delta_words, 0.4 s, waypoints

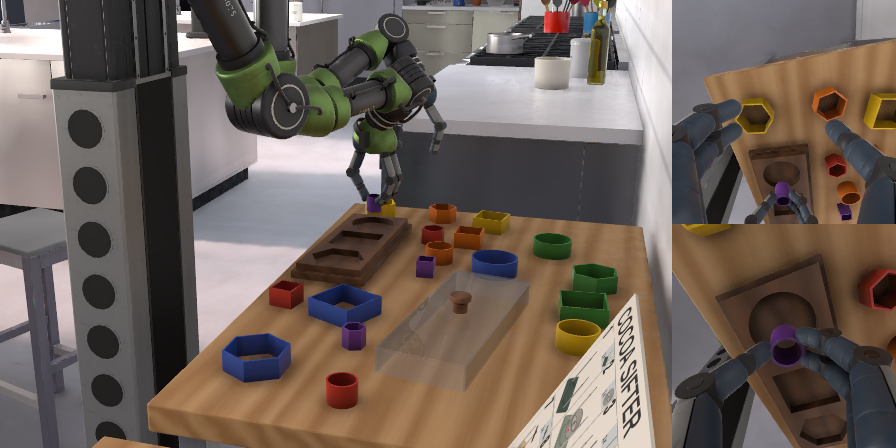R 75 431 1594, 0 100 0, 83 0 -56, 20, tips 0 -18 144, 12 19 146, -12 19 146. L 168 366 1768, 0 100 0, 84 0 -54, 74, tips 0 46 146, 12 -45 147, -12 -45 147. Base. Camera 1336, 0 29 96, 100 0 0

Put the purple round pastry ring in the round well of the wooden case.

R left 2 down 15 away 3 tipnear 2 tipright 2 close 15t500516494i500485494m500483494 L right 0 tipaway 0 close 1t500500500i500500500m500500500 B500500500
